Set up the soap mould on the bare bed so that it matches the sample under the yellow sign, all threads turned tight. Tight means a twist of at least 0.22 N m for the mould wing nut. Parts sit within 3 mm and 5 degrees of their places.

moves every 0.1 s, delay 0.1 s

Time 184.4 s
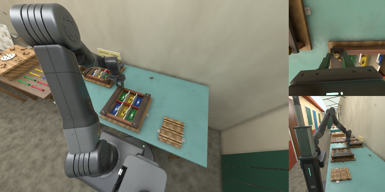C556 R444653377500600499596500471042e434524318 E432556

hold
R500499499500500500475
hold
hold
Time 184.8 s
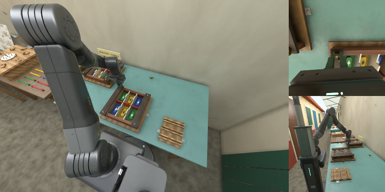C556 R444653377500600500596500472015e434523319 E432556

R500499499500504500500
R500499499500520500500
R500499499500536500500
R500499499500544500500
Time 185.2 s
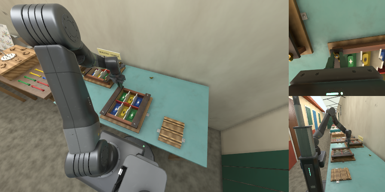C556 R444653377500600500588500452015e434523319 E432556

R500499499500546500500
R500499499500546500500
R499499499500545500500
R499499499500540500500
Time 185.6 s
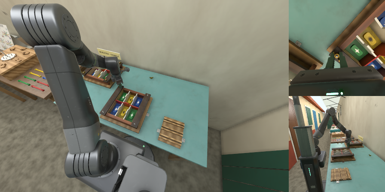C556 R444653377500600500537500407015e435523319 E432556

R499499499500533500500
R499499499500527500500
R500499499500523500500
R500499499500514500500
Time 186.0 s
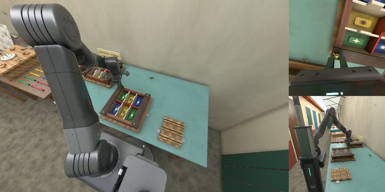C556 R444653377500600500491500400015e434523319 E432556

hold
hold
R500499499500502500520
hold
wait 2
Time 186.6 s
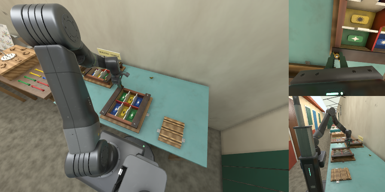C556 R444653377500600500484500401015e435523319 E432556

hold
hold
R500498499
R500491499
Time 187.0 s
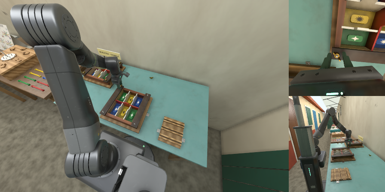C556 R444653377500600500483500401035e435523319 E432556

R501481500500500500495
R511473506500499500500
R523471514500498500500
R537483523500497500500
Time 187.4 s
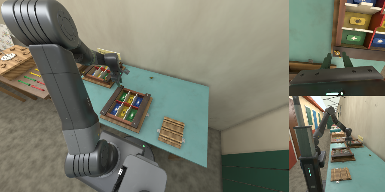C556 R446646379500600500484500401035e436521315 E432556

R548498529500496500500
R553509531500495500500
R552513531501494500500
R551515531501494499500
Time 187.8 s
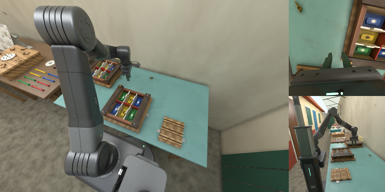C556 R466643391499600499489499401030e446526322 E432556

R551516531500494499500
R552516531500495500500
R551516531501495500500
R548516529501495499500
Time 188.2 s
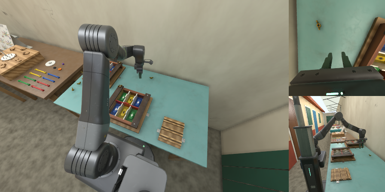C556 R489650405499600499498499400030e458541334 E432556

R543517526501496499500
R535518521
R525517516500498500500
R513514509
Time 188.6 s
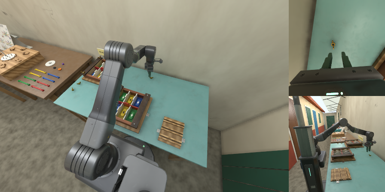C556 R508658417499600500504500400030e469559343 E432556

R505511503
R501507500501500499500
R499503499
R498501499
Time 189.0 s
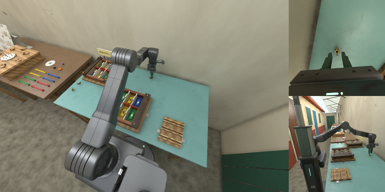C556 R512664420499600500506500400030e472566345 E432556

hold
hold
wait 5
R499505499
R499511499
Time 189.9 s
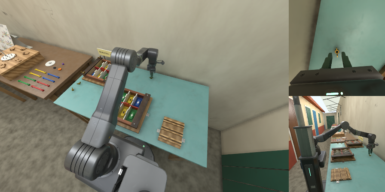C556 R511664420500600500505500400030e471566345 E432556

R499515499
R499514499
R500510499
R500505499500501500470
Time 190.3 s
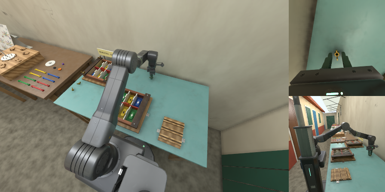C556 R511670420500600500505500400030e472569347 E432556

hold
R499500499
hold
hold
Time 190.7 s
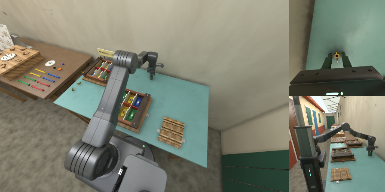C556 R511672420500600500505500400022e472570347 E432556

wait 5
R499498499
R499491497
R498484493500499500500
R496478480
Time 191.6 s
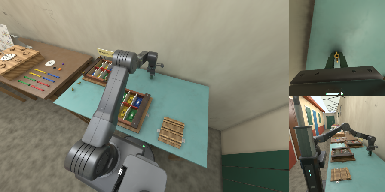C556 R511670419500600500505500400016e472569346 E432556

R494475465500498500500
R492474453500497500500
R490475447500496500500
R489477444500496500500
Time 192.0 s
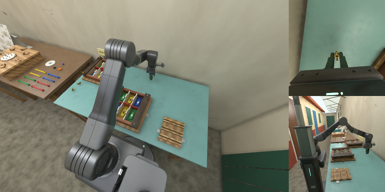C556 R509660405500600500508500400016e470551338 E432556

R489478443499496500500
R489478443499496500500
R490479443499496500500
R490482446499496500500
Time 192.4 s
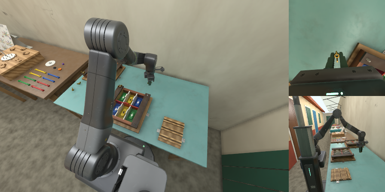C556 R505651381500600501514501401016e467530322 E432556

R490486451499497500500
R492494460
R495501470500499500500
R497507484
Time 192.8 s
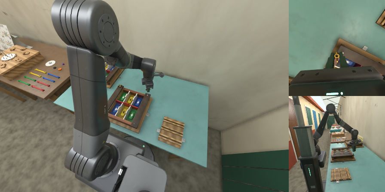C556 R501645360500600500518500402016e464518309 E432556

R498508495
R499507499
R499503500
R499501499
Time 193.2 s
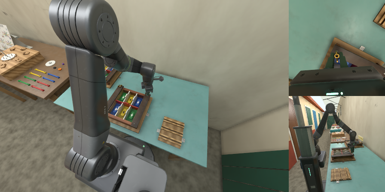C556 R501648356500600500519500402016e465518308 E432556

hold
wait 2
R499500500
R499501500
R499503500
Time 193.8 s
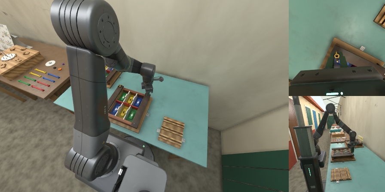C556 R501649356500600500519500402016e465519309 E432556

R499505499
R499505499
R499505499
R499504499
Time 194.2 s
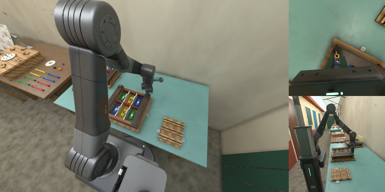C556 R501651356500600500519500402016e465520310 E432556

R499503499
hold
hold
R498501500500524500500
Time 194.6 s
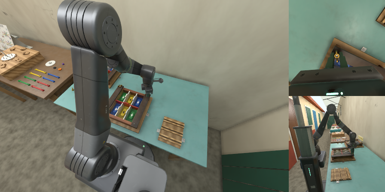C556 R501652356500600500519500402016e465520311 E432556

R498501500500549500500
R498501500500558500500
R498501499500555500526
R498501499500534500500
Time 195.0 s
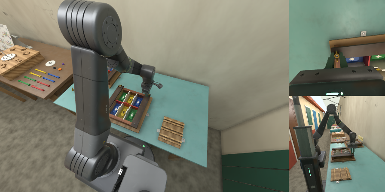C556 R501652356500600500452500412016e465520311 E432556

R498501499500512500500
hold
hold
hold
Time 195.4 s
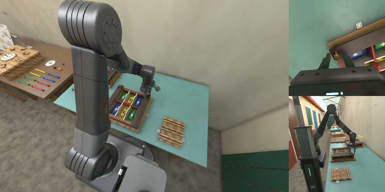C556 R501653356500600500436500423042e465521311 E432556

R500498500
R503494503
R504491507
R497493513500497500500
R490497519500495500500
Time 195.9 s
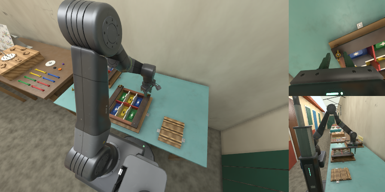C556 R502651357500600500436500423042e466520311 E432556

R496500521500494500500
R507500517500494500500
R517500509501493500500
R523500499501493500500
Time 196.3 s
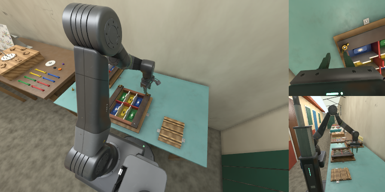C556 R501650365500600499443499418042e465523314 E432556

R521499487500494500500
R514499480500494499500
R502499478501493499500
R490500481500493500500
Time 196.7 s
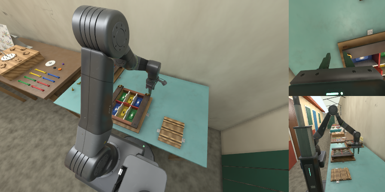C556 R509650362500600500451500413042e470523313 E432556

R479500489499494500500
R473500499500494500500
R473500509500493500500
R478499517500493500500
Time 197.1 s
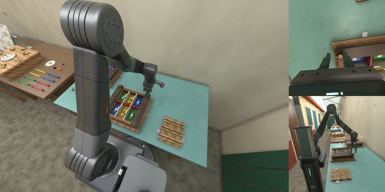C556 R502650358500600500460500408042e466520310 E432556

R492499521500494500500
R505500520500494501500
R516500513500494501500
R523500503500494500500
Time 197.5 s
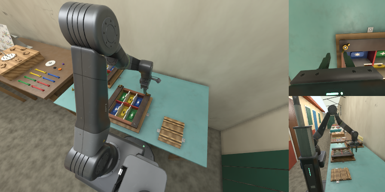C556 R499650366500600500470500405042e464523315 E432556

R522499492500493500500
R518499484501493500500
R505499479501494500500
R492500479500494499500
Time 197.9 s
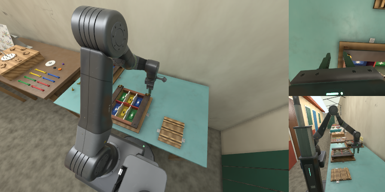C556 R508650364499600500479500402042e469524314 E432556

R480500485499493499500
R473499493499493500500
R472500504499494500500
R476500514500494500500
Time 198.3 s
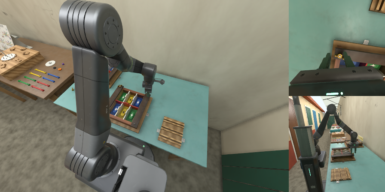C556 R501650358500600500489500401042e465520311 E432556

R488500519500494501500
R502499520500494501500
R514499516500493500500
R522500508501493500500
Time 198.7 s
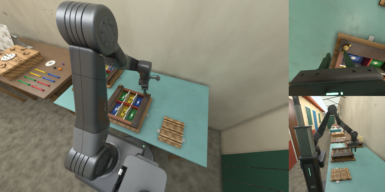C556 R496651365499600499499499400042e463522314 E432556

R523500497501494500500
R520499488500494500500
R508499481500494500500
R495500478500493499500
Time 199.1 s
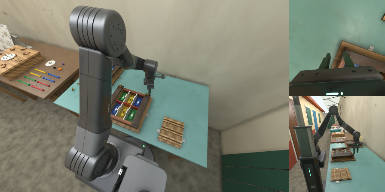C556 R505651365499600500508500400042e468524314 E432556

R483500481500493499500
R474499487500494500500
R472500498500494500500
R475500508500493500500
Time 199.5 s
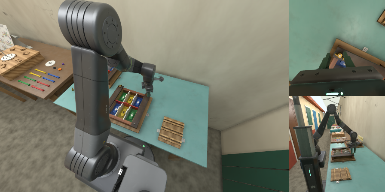C556 R500651358500600500518500402042e464520311 E432556

R486500517500493500500
R498500520500494500500
R511500519500494500500
R520499512500494500500
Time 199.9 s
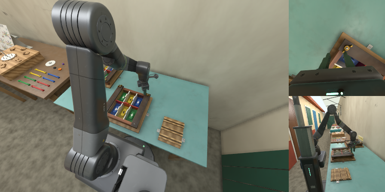C556 R494651364500600500528500404042e461521314 E432556

R524499501500494500500
R521500492500493500500
R510500483501493500500
R499499477501494500500
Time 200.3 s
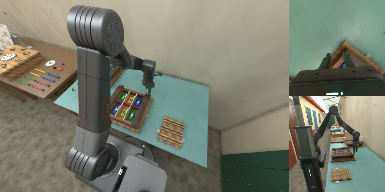C556 R503651365499600499538500407042e466524315 E432556

R487499477500494499500
R480500482499494499500
R489504488499496500500
R504507494500499500460
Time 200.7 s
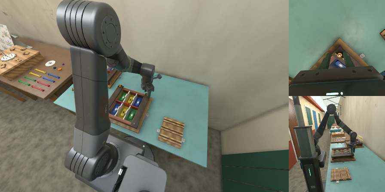C556 R499651357500600500546500411042e464520311 E432556

R507506498500500500460
R503502500500500500460
hold
R499499499500500500466
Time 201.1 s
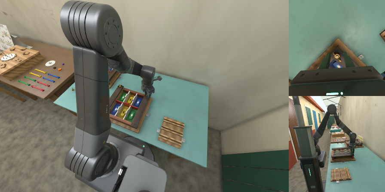C556 R501653356500600500547500412034e466521312 E432556

hold
R498499500500503500500
R498499500500519500500
R498499500500537500500
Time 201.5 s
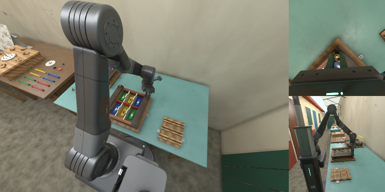C556 R501653356500600500546500411015e466521312 E432556

R498499500500545500500
R498499500500546500500
R498499500500546500500
R498499500500545500500
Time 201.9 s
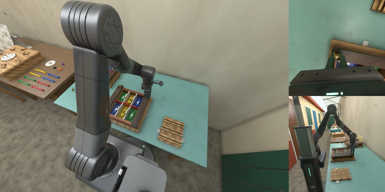C556 R501653356500600500486500401015e466521312 E432556

R498499500500541500500
R499499500500535500500
R499499500500528500500
R499499500500523500500
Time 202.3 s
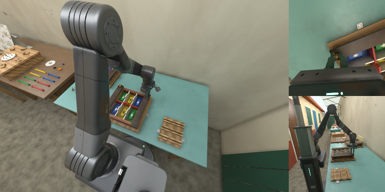C556 R501654356500600500432500426015e466521312 E432556

R499499500500514500500
hold
hold
R499499500501502500520
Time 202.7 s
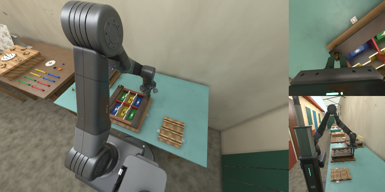C556 R501654356500600500419499441015e466521312 E432556

hold
hold
hold
hold
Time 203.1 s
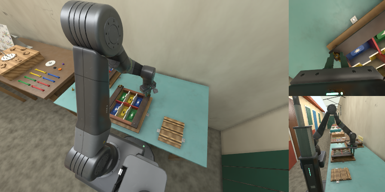C556 R501653356500600500419500442030e466521311 E432556

hold
R499498499
R499491499
R498482500500500500495
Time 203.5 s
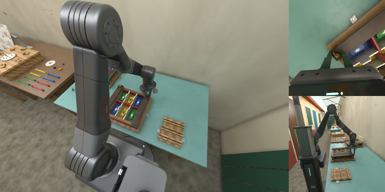C556 R501653356499600501418500443035e466521311 E432556

R492470501500497500500
R483463504500494500500
R466469509500490499500
R450481514499488500500
